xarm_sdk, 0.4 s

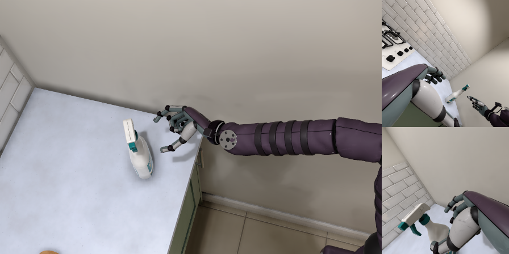R 694 -347 214, 79 42 -44, 48 -88 3, 50, tips 15 -3 140, 15 87 140, 7 35 80, -9 32 70, -22 32 63. L 459 71 245, 24 -97 -3, -97 -24 0, 114, tips 15 24 137, 21 -109 141, 4 -109 141, -13 -110 136, -28 -111 118. Camera 415 109 1314, 17 -41 -90, -96 -27 -6
right.set_servo_cartesian([694.2, -347.5, 214.1, 175.5, -63.8, 32.9])
right.set_gripper_position(369)
right.move_thumb(15.4, -3.4, 139.6)
right.move_index(15.2, 87.1, 140.3)
right.move_middle(6.6, 35.0, 79.7)
right.move_ring(-9.1, 32.5, 70.4)
right.move_little(-22.2, 31.8, 63.1)
left.set_servo_cartesian([458.7, 71.1, 244.8, -173.6, -88.1, -82.3])
left.set_gripper_position(850)
left.move_thumb(15.0, 24.4, 137.4)
left.move_index(21.1, -109.3, 140.6)
left.move_middle(4.0, -109.3, 140.5)
left.move_ring(-12.6, -110.0, 135.9)
left.move_little(-28.0, -111.1, 118.1)

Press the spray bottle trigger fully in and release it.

right.set_servo_cartesian([710.3, -339.4, 211.5, 175.4, -63.8, 32.9])
right.set_gripper_position(371)
right.move_thumb(15.3, -3.7, 139.6)
right.move_index(15.3, 87.4, 140.3)
right.move_middle(6.6, 35.0, 79.1)
right.move_ring(-9.1, 32.5, 70.5)
right.move_little(-22.2, 31.8, 63.2)
left.set_servo_cartesian([458.9, 71.1, 244.7, -171.5, -88.1, -84.4])
